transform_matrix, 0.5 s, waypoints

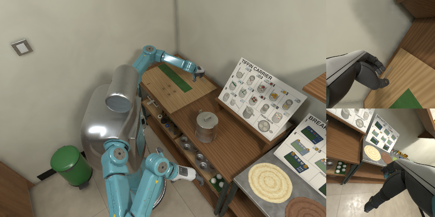R 401 -313 1052, 0 0 -100, 100 0 0, 96, tips 15 -12 123, 21 106 124, 4 106 125. L 515 546 891, -12 31 -94, -85 -53 -6, 24, tips 15 -27 125, 24 -66 125, 7 -66 125. Base. Camera 389 -669 1947, -9 65 -75, 100 4 -9
right matrix: 0.001 1.000 0.002 0.401 1.000 -0.001 0.000 -0.313 0.000 0.002 -1.000 1.052; gripper: 0.096; thumb: 0.015 -0.012 0.123; index: 0.021 0.106 0.124; middle: 0.004 0.106 0.125
left matrix: 0.514 -0.849 -0.124 0.515 -0.792 -0.525 0.312 0.546 -0.330 -0.062 -0.942 0.891; gripper: 0.024; thumb: 0.015 -0.027 0.125; index: 0.024 -0.066 0.125; middle: 0.007 -0.066 0.125
base: 0.000 0.000 0.000

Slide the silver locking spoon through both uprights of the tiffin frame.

right matrix: 0.002 1.000 0.002 0.401 1.000 -0.002 -0.001 -0.313 -0.001 0.002 -1.000 1.051
left matrix: 0.494 -0.852 -0.176 0.503 -0.740 -0.517 0.429 0.729 -0.456 -0.082 -0.886 0.830
